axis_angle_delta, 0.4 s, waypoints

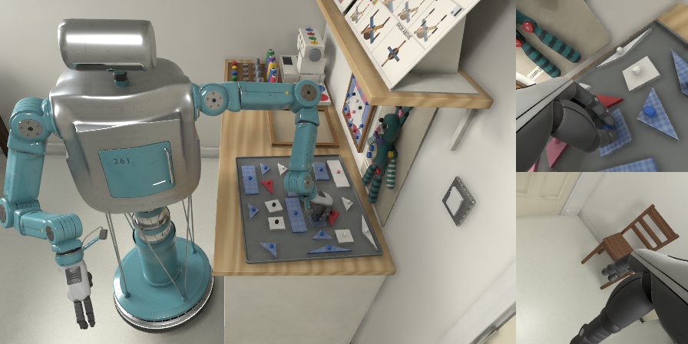R 422 -185 47, 0 0 -100, 100 0 0, 96, tips 15 -12 123, 21 106 124, 4 106 125. L 301 562 28, 0 0 -100, 9 -100 0, 7, tips 15 -34 124, 24 -53 125, 7 -59 125. Base. Camera 1007 38 986, -69 28 -67, 32 95 6

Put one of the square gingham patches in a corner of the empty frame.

right position: 0.0 0.0 0.0
left position: -1.0 0.4 3.1; rotation: 0.03 -0.04 1.00 2.1; gripper: 0.0; thumb: 0.1 -0.4 -0.1; index: -0.1 0.0 -0.1; middle: 0.0 0.4 -0.2
base: 0.0 0.0 0.0
